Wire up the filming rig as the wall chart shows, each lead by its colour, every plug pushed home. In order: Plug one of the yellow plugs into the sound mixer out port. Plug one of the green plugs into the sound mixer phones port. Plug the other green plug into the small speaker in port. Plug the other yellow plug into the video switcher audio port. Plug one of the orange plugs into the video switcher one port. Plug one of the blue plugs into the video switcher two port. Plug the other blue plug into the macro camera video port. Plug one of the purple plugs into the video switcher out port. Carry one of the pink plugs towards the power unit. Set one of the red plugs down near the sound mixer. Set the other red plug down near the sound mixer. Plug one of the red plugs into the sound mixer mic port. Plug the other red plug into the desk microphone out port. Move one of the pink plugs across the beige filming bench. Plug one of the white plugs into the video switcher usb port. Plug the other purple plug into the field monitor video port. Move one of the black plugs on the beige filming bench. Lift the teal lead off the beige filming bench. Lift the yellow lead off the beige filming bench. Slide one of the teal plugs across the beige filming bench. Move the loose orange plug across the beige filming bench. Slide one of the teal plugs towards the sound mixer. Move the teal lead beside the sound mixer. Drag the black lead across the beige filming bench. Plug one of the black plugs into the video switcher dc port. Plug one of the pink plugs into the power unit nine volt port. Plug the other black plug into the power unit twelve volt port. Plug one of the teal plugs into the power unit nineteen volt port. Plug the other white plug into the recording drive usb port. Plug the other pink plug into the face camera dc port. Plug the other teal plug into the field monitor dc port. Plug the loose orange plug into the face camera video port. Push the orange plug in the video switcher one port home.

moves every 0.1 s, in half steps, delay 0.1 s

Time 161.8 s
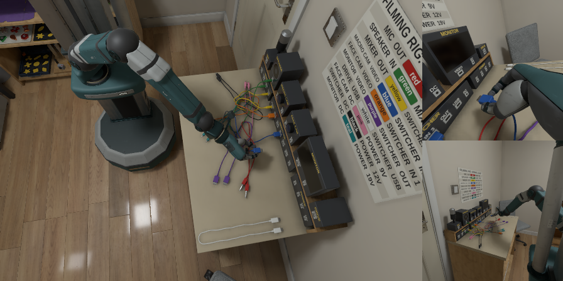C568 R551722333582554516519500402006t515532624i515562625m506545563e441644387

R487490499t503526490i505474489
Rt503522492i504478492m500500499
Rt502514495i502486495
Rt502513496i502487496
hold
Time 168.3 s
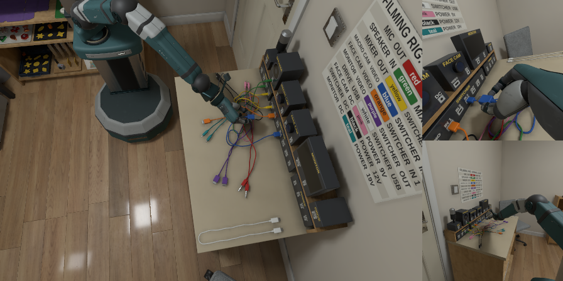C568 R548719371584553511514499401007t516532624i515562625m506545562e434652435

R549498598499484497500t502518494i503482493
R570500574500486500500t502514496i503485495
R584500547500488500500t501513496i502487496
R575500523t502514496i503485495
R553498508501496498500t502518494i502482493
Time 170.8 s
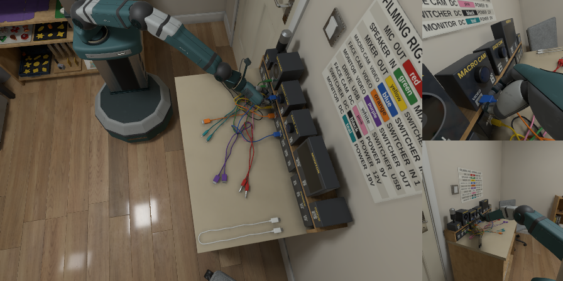C568 R573718391584549523527499404006t515532624i515562625m506545562e445665443

R517504515
R519504516500498500500
R516502516
R514502515498498499500
hold
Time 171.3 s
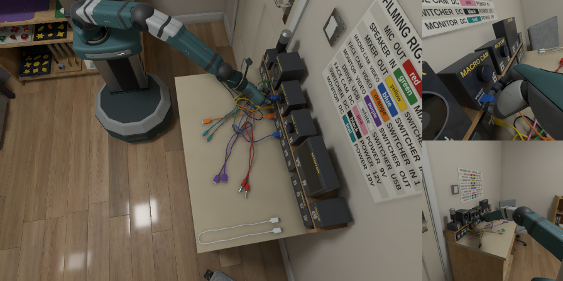C568 R574719392584549523527499404006t515533624i516563625m506545562e446667443

R513502514500498500500
Rt502521492i503477491
R511502513t501507498i501492498
R507502509t501499500i501501500
R503502502500500500500t501496500i501502500
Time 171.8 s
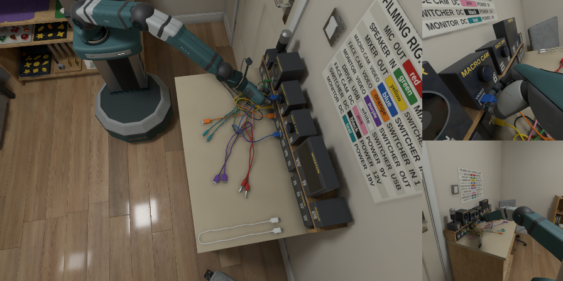C568 R575719392584549523527499404006t514534623i515565625m506545562e446666443

R498498499t501494500i501503500
R485490498t500492501i500503500m500499505
R474480494500502500500i500503500m500498507
R463478492m500498508
R453486493500504500500i499500499m500500506
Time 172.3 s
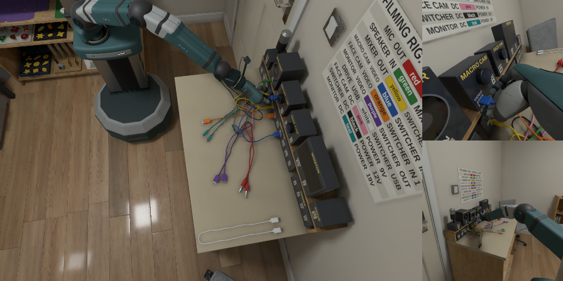C568 R571716392585548522526498403016t515525624i516570626m506543568e445663443

R434490494500504500500i499499500m500501505
R414492492500506500500m500500502
R398492492500508500500i500499500m500500502
R396494492500508500500
R412494495500508500500
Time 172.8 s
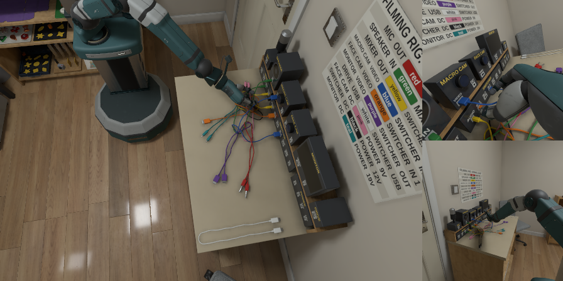C568 R550714389586548517520498402017t515525624i515570625m506543573e435646444

R434496494
R464498498501504503500
hold
R500500500
R501500498500500500500
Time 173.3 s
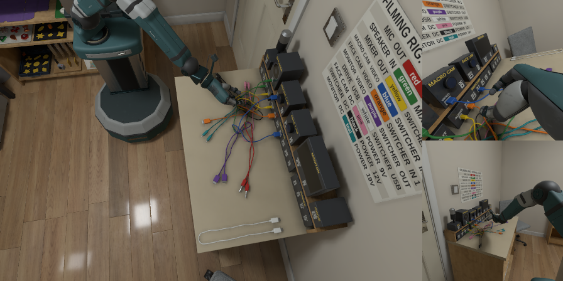C568 R539713388586548514517498401017t515525624i515569625m506543574e427637445

R500500500
B504500500
B512500500
B521500500
B530500500
B537500500
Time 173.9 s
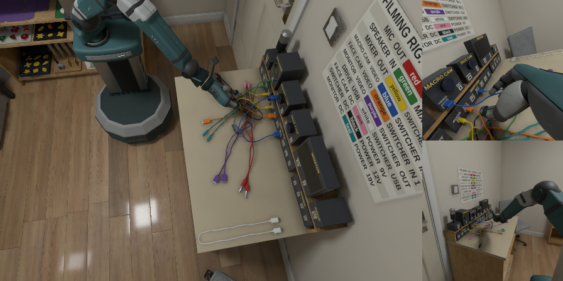C568 R540713383586548514517498401017t515525624i515569625m506543574e428638440

B545500501
B552500501
B558500501
B563500501
B567500501
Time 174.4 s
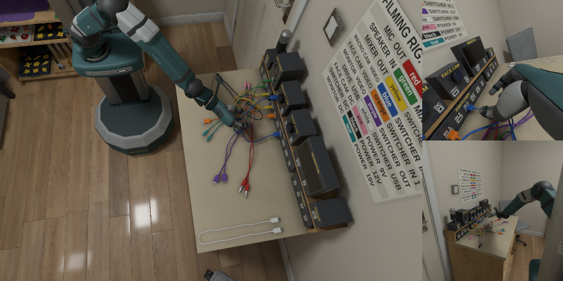C568 R544713360586548514517498401017t515525624i515569625m506543574e432638417

B570500501
B573500500
B574500500
B574500501
B572500501
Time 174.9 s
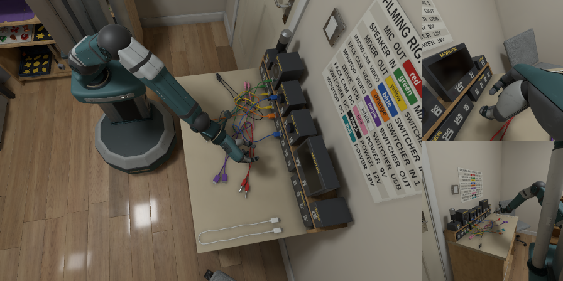C568 R550713324586548514517498402017t515525624i515569625m506543574e438638381

B570500501
B566500501
B563500501
B557500500
B551500500
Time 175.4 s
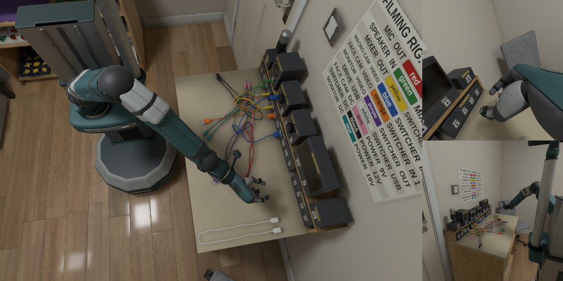C568 R556713289586548515518498402017t515525624i515569625m506543574e444638346

B544500500
B536500501
B528500500
B519500500
B510500500
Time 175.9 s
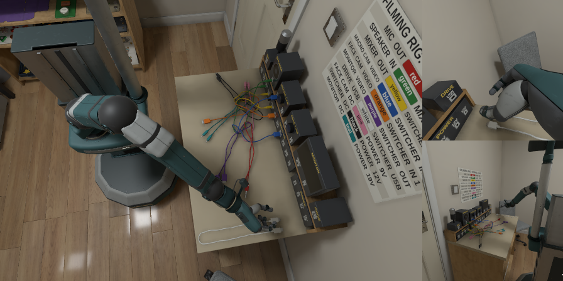C568 R560713268586548515518498402017t515525624i515569625m506543574e448638324

hold
hold
hold
hold
R488504512519504507500t500499500i500501500
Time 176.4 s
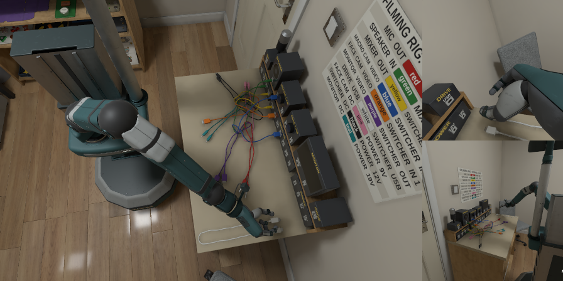C568 R560713266586548515518498402017t515525624i515569625m506543574e448638322

R478510526539510513500
R466514543559520523500
R457518554571528532500
R453520561576536540500
R449520563573544545500
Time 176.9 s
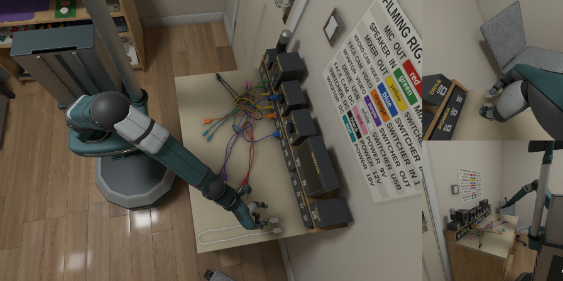C568 R554716274581553523502537407018t515524624i515570625m506543574e444632326

R451522564567548548500
R452520567559552553500
R453520568552554561500
R455518569543556565500
R455520569534556569500
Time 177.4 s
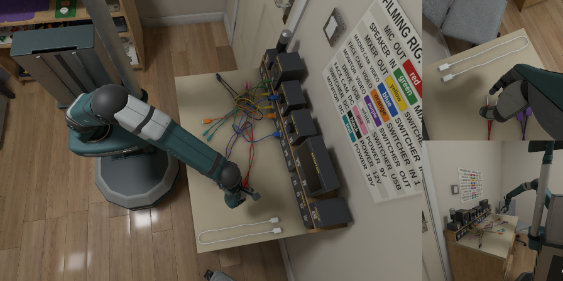C568 R540722291565572525444568452018t515524624i515570625m506543574e446632329

R457520570524556574500
R460522569515554578500
R463522564504548576500
R469518549499534562500
R478514534497522545500
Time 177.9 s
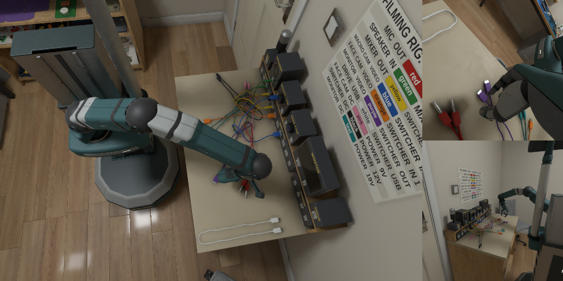C568 R527728308521596517402521502018t515524624i515570625m506543574e463650330

R488508516498510524500
R496506507499504509500
hold
hold
R501518482507496500500t501501500
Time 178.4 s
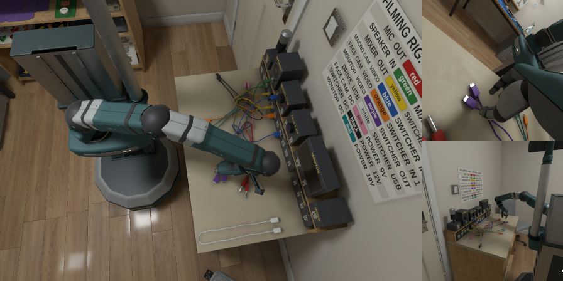C568 R524730313502599513401500512018t515524624i515570625m506543574e468659331

R504538465513492501500t501505499i501496499m500500499
R507552460516490500500t500501500i500500501m500500501
R506552466513490498500t500504500i500497500m500501500
R503544483508494498500t500507499i500493499m500500497
R504534493t500499500i500499500m499500500
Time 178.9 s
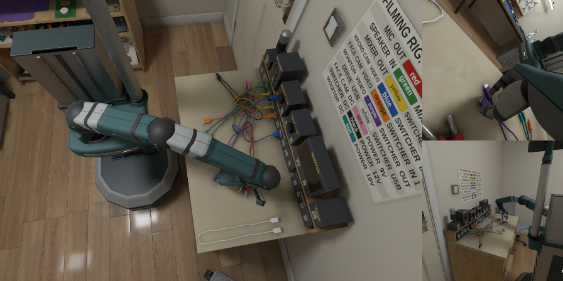C568 R525739306501597523400499505015t515526624i515569626m507543574e471670326

R511520502m500500501
R517506503499498497500i500504501
R517500503497498494500
R514498504496498491500
R508488502496500491500i499499499
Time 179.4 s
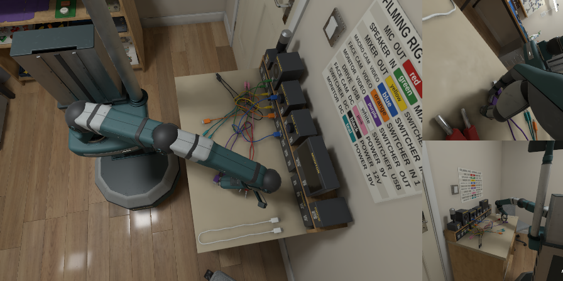C568 R528744305502597524400501503016t515525624i515570626m507544574e473677326

R501472503
R491458507501500503500
R483454513504498509500
R478456517
R478458517501498505500
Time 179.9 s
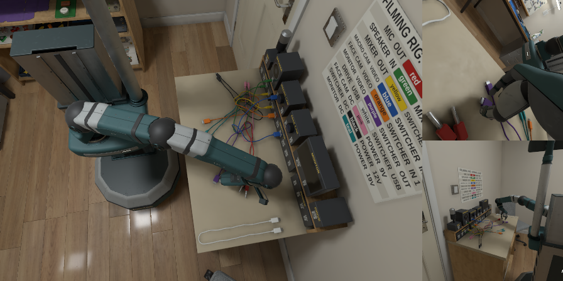C568 R527736307503597523400502503016t515525624i515569625m507544574e471670327

R484470511
hold
hold
hold
R502518508496504500500
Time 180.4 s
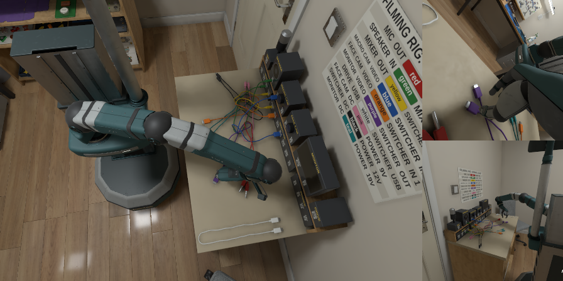C568 R524730310500597524400500502016t515525624i515569625m507544574e469663328

R507536516488508500500
R511548520486512501500
R509550519486512501500
R505544515
R503532506
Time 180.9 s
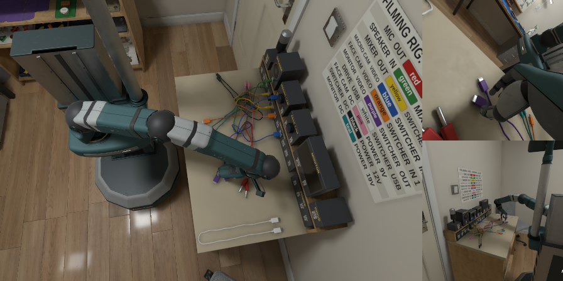C568 R526739313501599515400500509016t515525624i515569625m507544574e471666331

R500518500
hold
hold
R500502500
Rt500504500i500496500
hold
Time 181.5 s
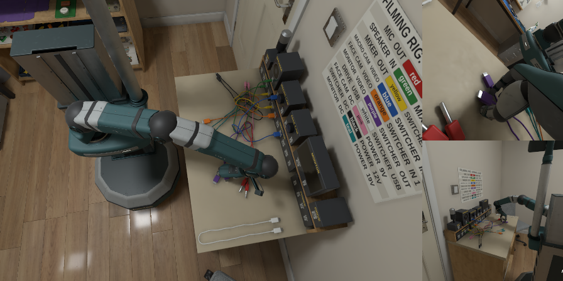C568 R526744314501599514400500510016t515525624i515569625m507544574e472668331

Rt500504500
Rt501505500i501496500
Ri501495500
Rt501505500
Rt500502500i500495500
